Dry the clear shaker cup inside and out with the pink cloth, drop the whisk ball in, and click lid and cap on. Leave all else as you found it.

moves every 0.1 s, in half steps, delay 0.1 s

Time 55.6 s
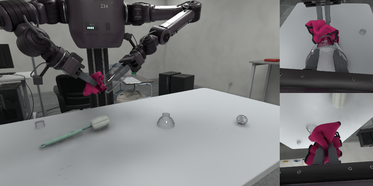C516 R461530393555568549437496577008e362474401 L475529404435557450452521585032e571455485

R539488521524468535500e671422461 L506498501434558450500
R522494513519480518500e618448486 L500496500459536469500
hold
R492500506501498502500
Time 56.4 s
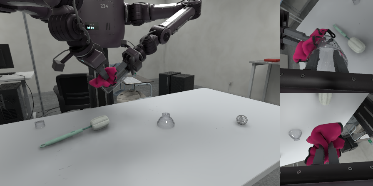C516 R469526396525571565426470561008e392458392 L475529404435558451503566575032e570452483

hold
R493502508495504496500e477500500 L497494500528472524500
R492500509490510493500e449498499 L496496501559444548500
R490500510488510491500e444498505 L496496501571434557500
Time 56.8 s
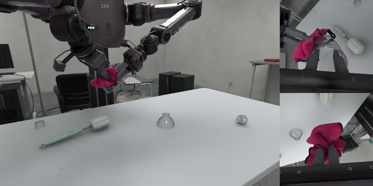C516 R470526396527572564427472562008e390458392 L476529404435558451493559580032e570452483

R492502509489510488500e446506506 L497496500572434556500e499516506
R494502509489512488500e446512511 L499496498572434556500
R496500508487512490500 L499494498571434557500
R494502509487512490500 L497496500571434557500
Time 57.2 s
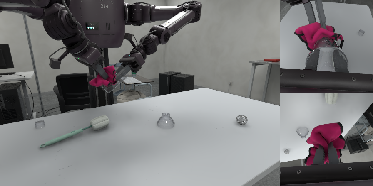C516 R468525397537575554431484570008e376458393 L475529405435558451439499580032e571456485

R494500509487512490500 L497492500571432557500e500512503
R494502509487512490500 L497492500571432557500e498510501
R494504509486512488500 L498494497571434557500e501508502
R496504508486512488500 L498494497572434558500
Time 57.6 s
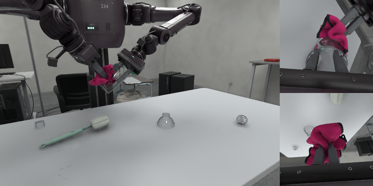C516 R468525398547577543437496577008e366461397 L475529405435558451425439526032e571458487

R496504508487512490500 L498492497572434558500
R496502508487512490500 L498490497571434557500
R494504509487512490500 L498492497571434557500
R494504509486512488500 L498492497572434558500e498510501
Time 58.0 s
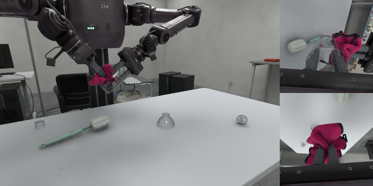C516 R467525398557577531444508582008e357463401 L475529405435558451461419456032e571461488

R497504510486512488500 L499492496572434558500e500504500
R497504510487512490500 L498492497571434557500
R496506508487512490500 L498494497571434557500
R498504507487512490500 L499492498572434558500
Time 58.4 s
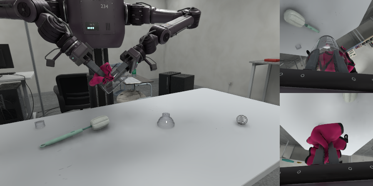C516 R466525400565574518452521585008e349464406 L475528404435558451523453415032e571463489

R499506508487512490500 L499494498572434558500
R497506510484512489500 L500494497571434557500
R496506508484512489500 L500494497572436558500e500508503
R498506507487512490500 L499494498570436560500
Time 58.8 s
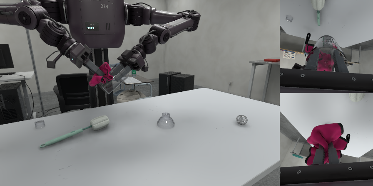C516 R466526401571570505462533586008e343466411 L475528404436558451570518430032e571466490

R498506507487512490500 L499494498572434558500
R499506508487512490500 L499496498572434558500e500510503
R499506508487512490500 L497494500572434558500
R499506508486512488500 L498496501572434558500
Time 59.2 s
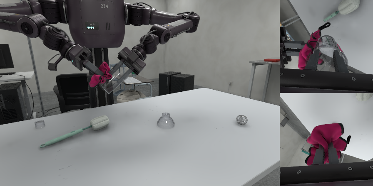C516 R465526401576564492473544586008e339467415 L475529404435558451570571492032e571468491

R502504509486512491500 L498494501566440553500
R515490519491508494500 L497494502539462535500
R529474531 L496494501515486516500
R539464535
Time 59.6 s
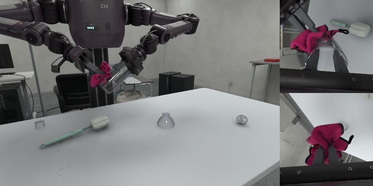C516 R466525404579558481482553583008e337469418 L476529404436558450535580549032e570470492

R538464534501500502500 L496494501494504499500
R522480516505496504500 L494494502470526480500e500494493
R503498498509490508500 L492494503443550458500
R496504488513490510500 L491494504430562448500
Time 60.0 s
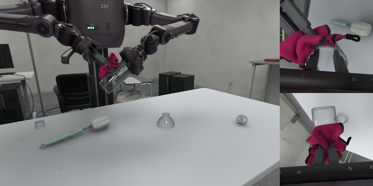C516 R473519410579559483480551584008e342470413 L476528403435557450542582539032e570469492

R498502491513490510500 L492494503428564444500e500488490
R504500495513488510500 L494496505428564444500e500488490
R504500495512488513500 L494496505429564446500e500490490
R504500495514488512500e529484475 L495496506429564446500e500488490
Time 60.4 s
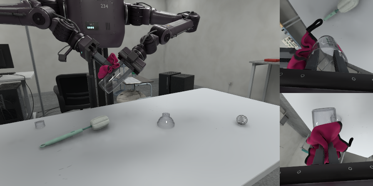C516 R472518408576565495470541586008e345467409 L475528403435557450575559470032e571467491

R505498494513488510500 L495496506428564444500
R504498495513488510500 L493496508428564444500
R502500496514488512500 L494496505428564444500
R502500496514488512500 L495496504428564444500
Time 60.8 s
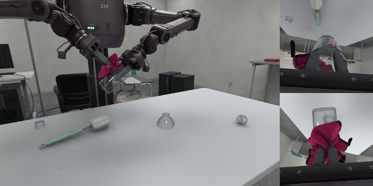C516 R473518407570571509459530586008e350464405 L475528404435557450559497419032e571465490

R502500496514488512500 L495498506428564444500e500486490
R502500496513488510500 L496498505428562444500
R502502496513488510500 L496498505428562444500
R503502498514488512500 L496498505429564446500
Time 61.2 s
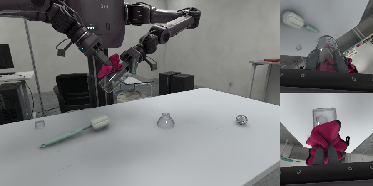C516 R474518405563575522450518584008e356463401 L475528404435558450504437422032e571462489

R503502498514488512500 L498498504429564446500
R505502496514488512500 L497498502428564444500e498486487
R505500496513488510500 L495498504428564444500
R503502498514488512500 L497496502428564444500
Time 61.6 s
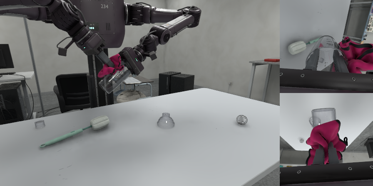C516 R475518404554576534441505581008e364461398 L475529404435558450446419476032e571460488

R502504499514488512500 L497496502429564446500
R503502498513488510500e549480485 L497496502429564446500e500484487
R503504498513488510500 L498496501426564446500
R503504498514488512500 L497496500426564446500
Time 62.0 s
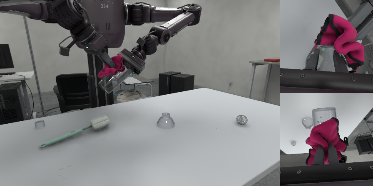C516 R475517403545576546435493575008e372458394 L475529404435558450424454546032e571458486

R503504500514488512500 L499496498428564444500
R503504500514488512500 L499496498428564444500e497482482
R503504500514488512500e564472492 L497494500428564444500
R503504500513486510500 L497494500428564444500
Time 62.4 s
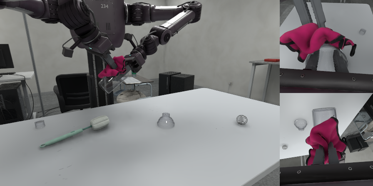C516 R476518402535574558430480568008e383455392 L475529404435557450452520585032e570455485

R503504500510488510500e566464500 L497494500434558450500
R500504503508494507500 L497496500459536469500
L497496500484514489500
R495504504501498502500
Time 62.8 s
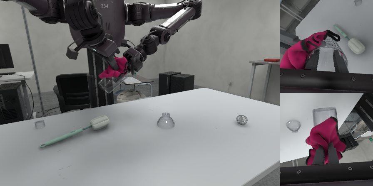C516 R477518402525571565426471561008e393448392 L476529404435557450500566575032e570452483

hold
hold
hold
R471496485481506512500e486464505 L501522512527486492500
